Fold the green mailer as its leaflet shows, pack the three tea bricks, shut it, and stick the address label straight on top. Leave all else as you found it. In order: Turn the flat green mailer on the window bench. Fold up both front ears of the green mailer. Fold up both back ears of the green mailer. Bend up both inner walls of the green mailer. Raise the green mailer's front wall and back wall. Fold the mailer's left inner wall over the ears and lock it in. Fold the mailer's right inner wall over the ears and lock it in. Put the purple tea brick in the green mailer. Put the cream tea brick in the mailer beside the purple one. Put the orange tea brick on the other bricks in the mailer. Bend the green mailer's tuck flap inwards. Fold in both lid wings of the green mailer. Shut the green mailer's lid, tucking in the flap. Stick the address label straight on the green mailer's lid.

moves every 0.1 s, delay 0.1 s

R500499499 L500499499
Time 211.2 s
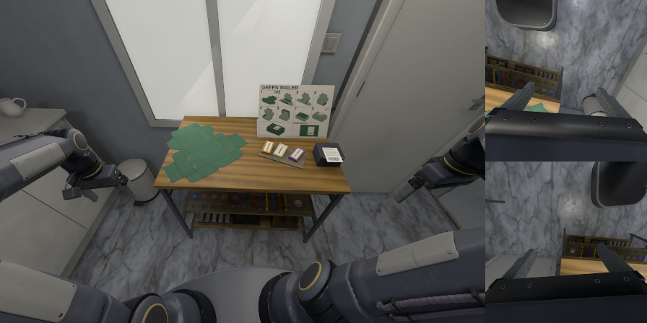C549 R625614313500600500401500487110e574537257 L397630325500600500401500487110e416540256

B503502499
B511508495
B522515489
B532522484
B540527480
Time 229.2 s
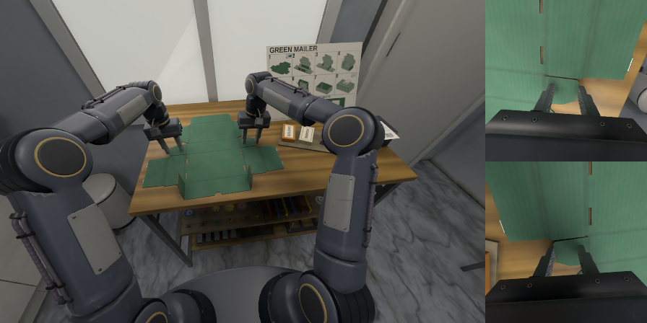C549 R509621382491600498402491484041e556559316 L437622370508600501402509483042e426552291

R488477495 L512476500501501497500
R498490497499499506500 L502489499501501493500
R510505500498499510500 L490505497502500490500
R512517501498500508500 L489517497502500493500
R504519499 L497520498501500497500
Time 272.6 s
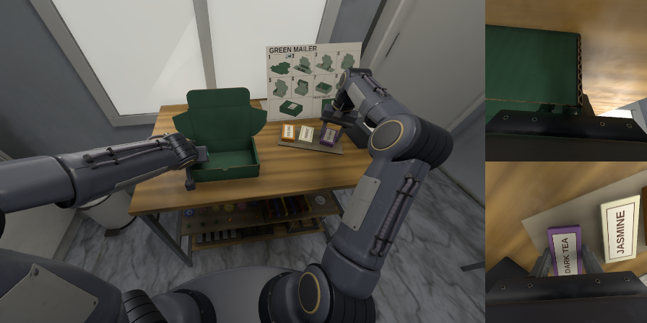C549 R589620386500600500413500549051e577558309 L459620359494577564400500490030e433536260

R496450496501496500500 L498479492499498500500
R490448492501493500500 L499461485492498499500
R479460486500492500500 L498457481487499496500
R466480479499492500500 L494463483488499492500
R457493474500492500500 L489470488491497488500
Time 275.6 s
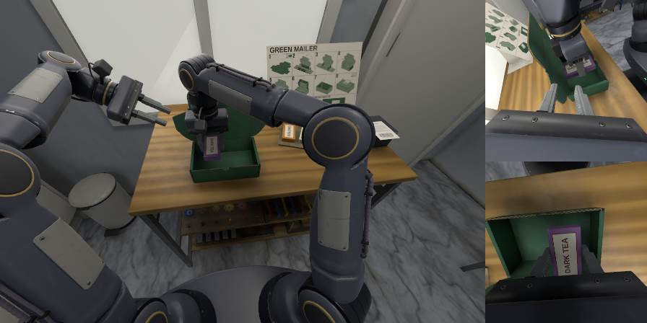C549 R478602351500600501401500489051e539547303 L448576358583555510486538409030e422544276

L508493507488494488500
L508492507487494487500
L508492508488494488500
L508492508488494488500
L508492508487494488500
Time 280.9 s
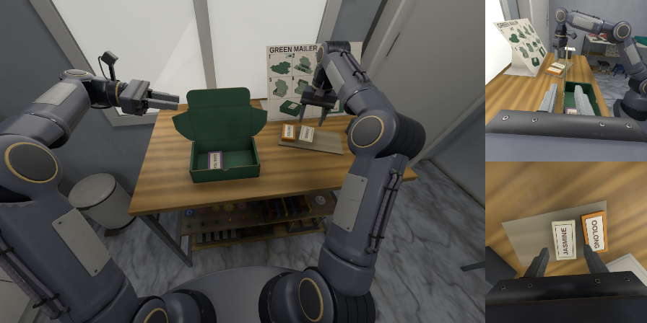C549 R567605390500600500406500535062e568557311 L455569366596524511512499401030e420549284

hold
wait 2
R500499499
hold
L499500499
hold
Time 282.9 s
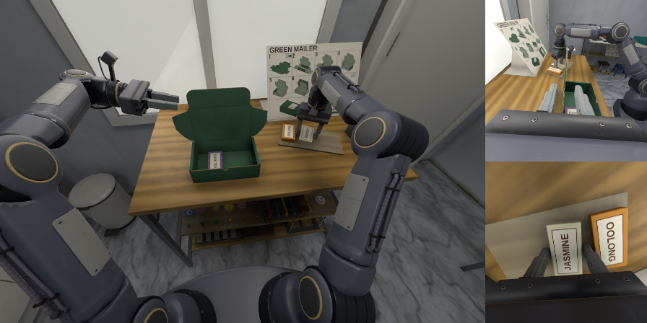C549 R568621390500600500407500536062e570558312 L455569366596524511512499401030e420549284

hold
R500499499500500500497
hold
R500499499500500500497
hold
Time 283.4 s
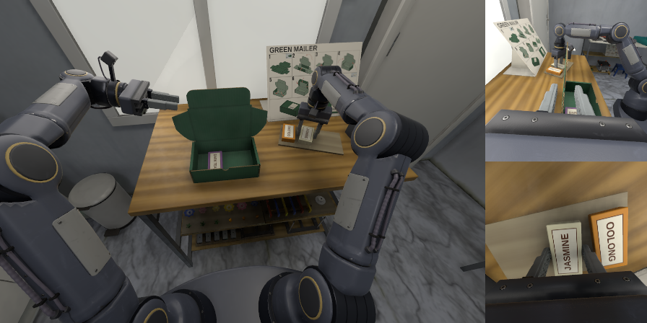C549 R568621390500600500407500536056e570558312 L455569366596524511512499401030e420549284

R500499499500500500497
hold
R500499499500500500497
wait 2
R500495499
R500476499500498500500
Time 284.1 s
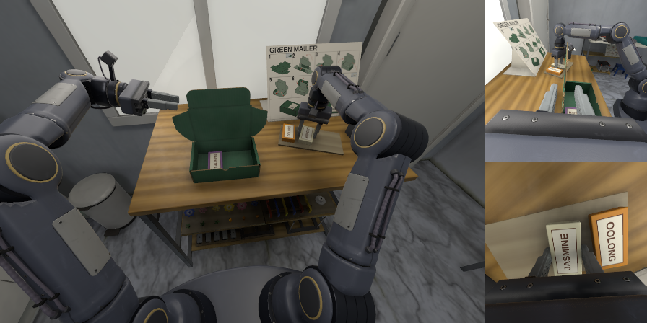C549 R568620390500600500407500536051e570558312 L455569366596524511512499401030e420549284

R499455498500496500500
R494447492500494500500
R488454485500493500500
R478471473500492500500
R470487462500492500500e505475465
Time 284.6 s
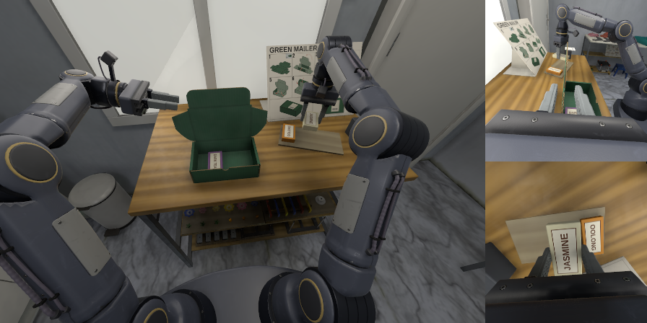C549 R564599386500600500404500527051e567555310 L455569366596524511511499401030e420549284

R466497456500493500500
R466499457500494500500
R465500458500493500500
R462500460500493500500
R457500466500493501500
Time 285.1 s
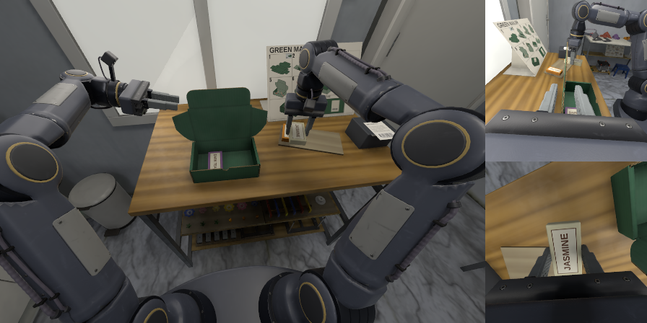C549 R545598363501600500401501513051e569543290 L455569366596524511511499401030e420549284

R453501475499493501500
R450503484499493500500
R447504491500493500500
R445503495500493500500
R446503497500493500500
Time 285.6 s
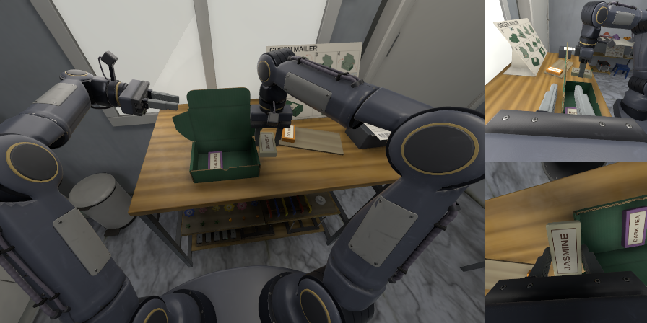C549 R518600354500600500400500500051e564541289 L455569366596524511512499401030e420549284

R445503497500493501500
R449503497500494501500
R468502497500496501500
hold
hold
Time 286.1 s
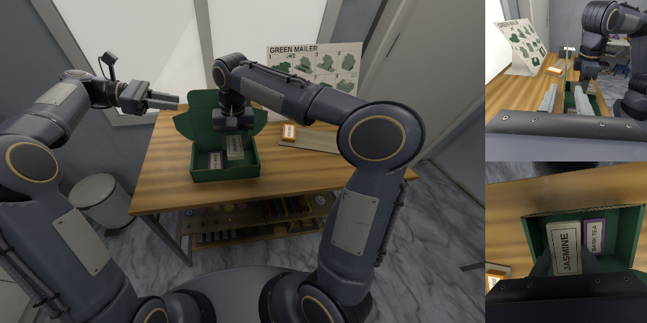C549 R495602353500600500401500490051e551544298 L455569366596524511512499401030e421549284

hold
hold
hold
R501517500
R501534501
R501538501
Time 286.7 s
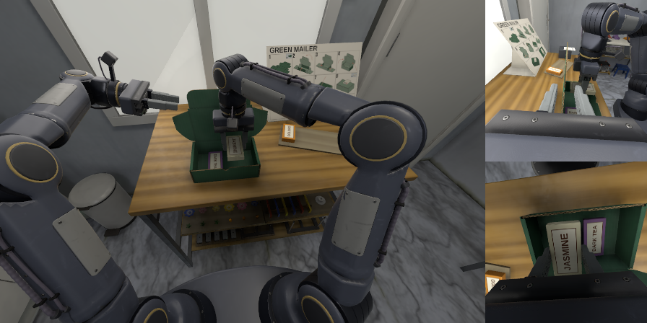C549 R495605353500600500401500490051e552544298 L455569366596524511512499401030e420549284

R500535501
R501527500
R501517500500500500507e501504507
R501508499e501503505
Re500502502
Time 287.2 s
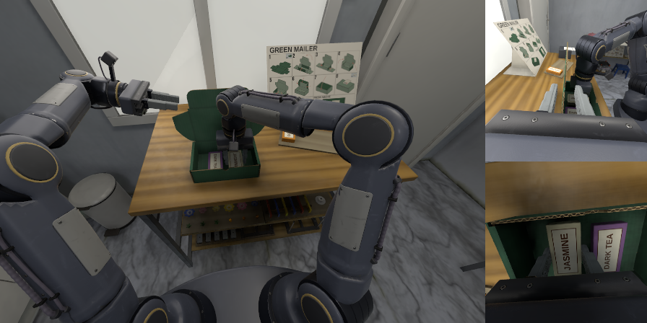C549 R495621354500600500401500490051e552546302 L455569366596524511511499401030e420549284

R500500499
R500496499
R500477498
R501458498
R505450498
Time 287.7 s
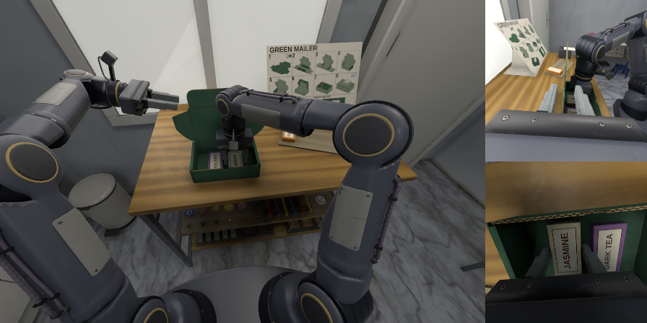C549 R495618353500600500401500490058e552546301 L455569366596524511512499401030e420549284

R513454498500501500505
R529469499500503499500
R544485501500505499500
R552495502500506500500
R552498501500506500500
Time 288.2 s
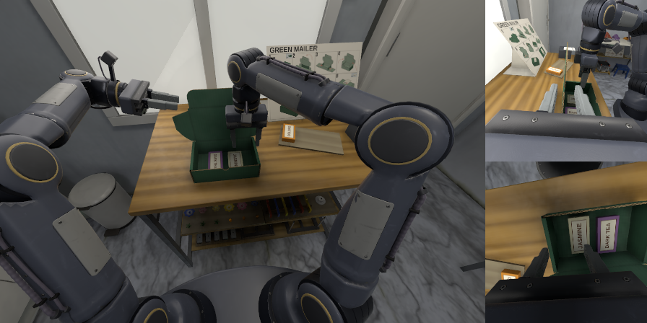C549 R507599353500600500400500494063e558542294 L455569366596524511511499401030e420549284

R553498501500505500500
R550498504500505500500
R547498514500506500500
R540499524500507499500
R530500536500507499500
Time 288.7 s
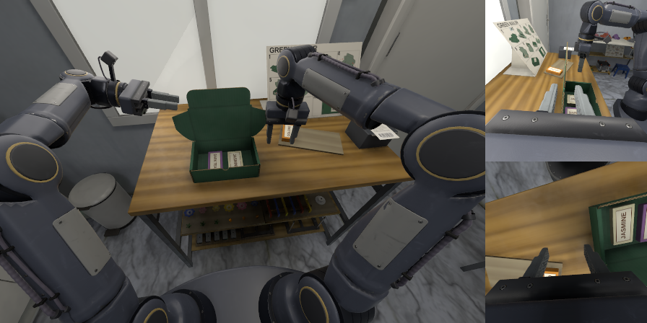C549 R534598357499600500400499504063e568541286 L455569366596524511511499401030e420549285

R519501544500506500500
R515505548500505500500
R514509548501505499500
R513514546501506499500
R512516542501506500500
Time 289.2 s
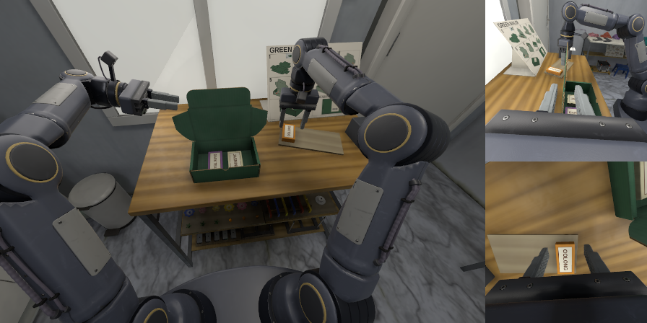C549 R546600380500600499401500516063e564550304 L455569366596524511512499401030e420549284

R508512526
hold
hold
hold
hold
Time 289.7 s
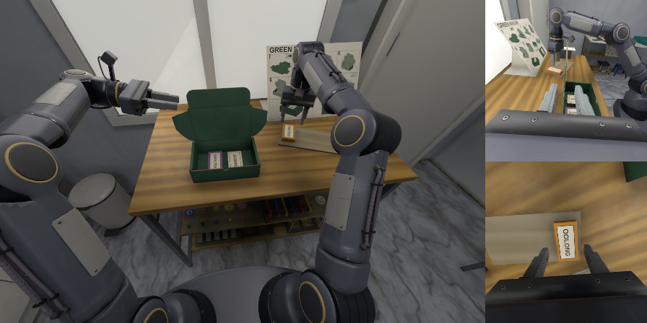C549 R550605392500600500402500521063e561558315 L455569366596524511512499401030e420549284

hold
R499499499
hold
hold
R500499499
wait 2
R500519499
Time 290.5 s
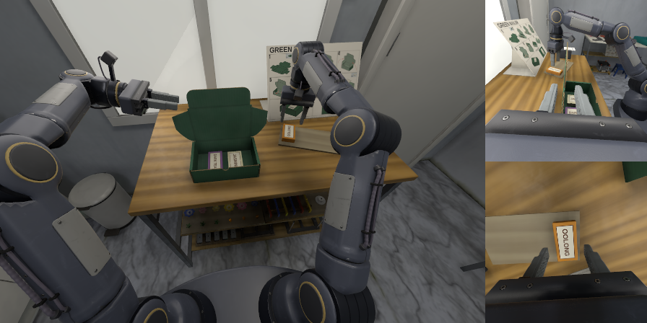C549 R549605392500600500402500521063e561558315 L455569366596524511512499401030e420549284

R501537499e510502500
R501536499e510503501
R500525499
R500514499
hold
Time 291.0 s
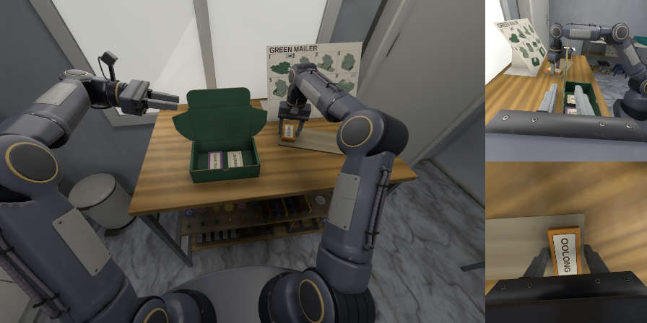C549 R549620392500600500402500521063e564559314 L455569366596524511511499401030e420549284

hold
R501499499500500500497
hold
R500499499
hold
R500499499500500500497
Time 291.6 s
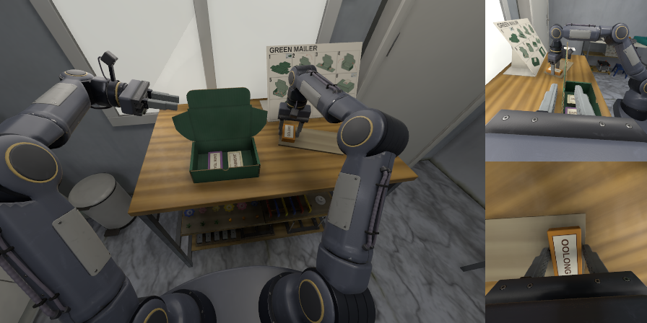C549 R549621392500600500402500521060e564559315 L455569366596524511512499401030e420549284

hold
R500499499500500500497
hold
R500499499500500500497
hold
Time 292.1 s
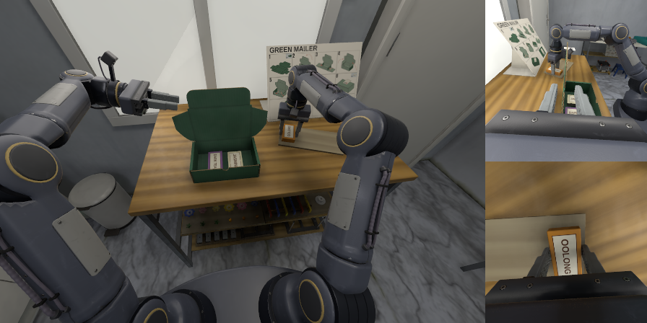C549 R549621392500600500402500521051e564559315 L455569366596524511512499401030e420549284

R500500499500500500497
hold
R500496499
R500476499500499500500
R500455498500498500500
R498448491501496500500
R495453481500495500500
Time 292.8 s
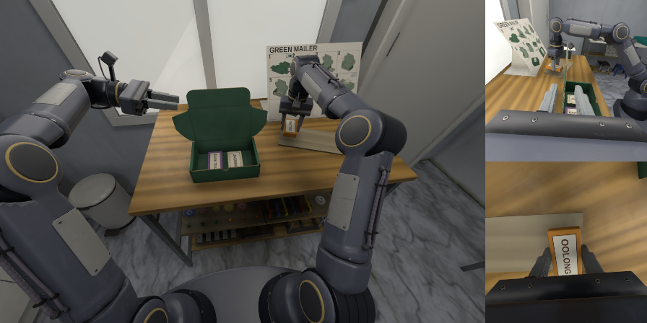C549 R549611391500600500402500519051e563558314 L455569366596524511512499401030e420549284

R490469465500495500500
R487489453500495500500
R486497447500495500500
R484499447500495500500
R476500452500495500500
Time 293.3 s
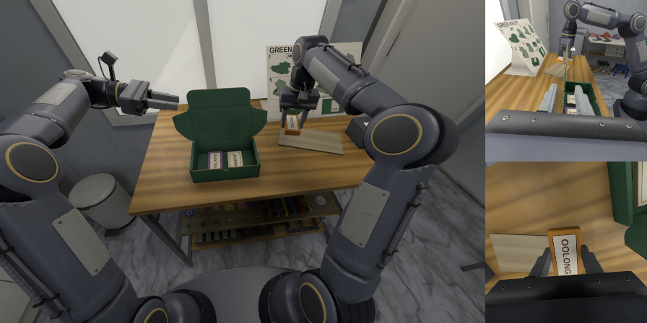C549 R544598372500600500401500510051e566546297 L455569366596524511511499401030e420549284

R468501459499495500500
R458502472499495500500
R450502484500495501500
R447503492500495501500
R446503495500495500500
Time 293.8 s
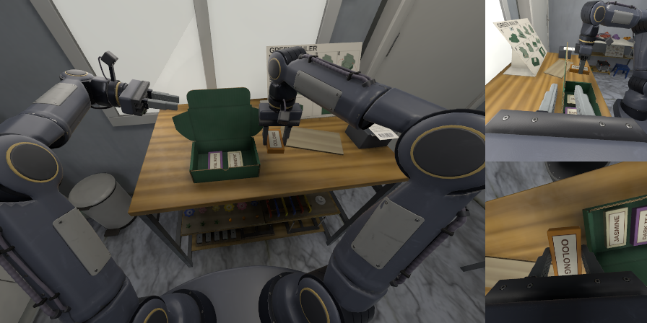C549 R524599354500600500400500500051e565541287 L455569366596524511511499401030e420549284

R446503496500496500500
R446503496500496500500
R445503496500495501500
R449502496500495501500e470510520
R469501497
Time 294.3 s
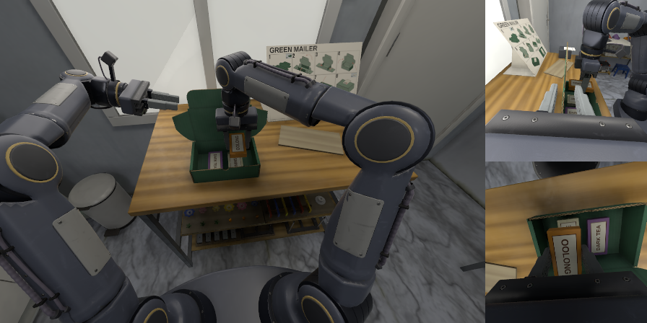C549 R495601352500600500400500492051e551544298 L455569366596524511512499401030e420549284

hold
hold
hold
R501499499
hold
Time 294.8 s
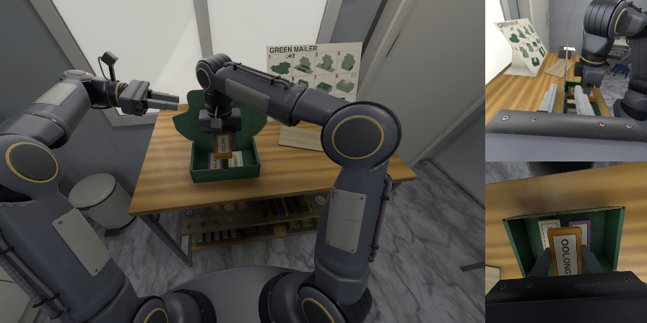C549 R487602352500600500401500490051e546546301 L455569366596524511512499401030e420549284

hold
R502499499
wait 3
R500521501 L515499501
R500542502 L529499503499500500500
R501539502 L530499504e513498503
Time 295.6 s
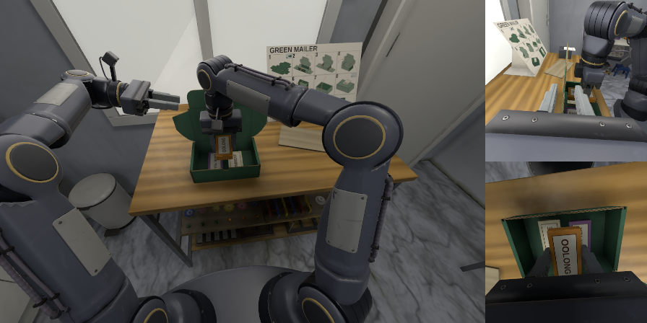C549 R487605352500600500401500489051e547546301 L457569366596524511512499401030e421549284

R501525500 L524499502e511498503
R501511499 L514499500
hold
hold
R500503499500500500508 L500500500500500500497
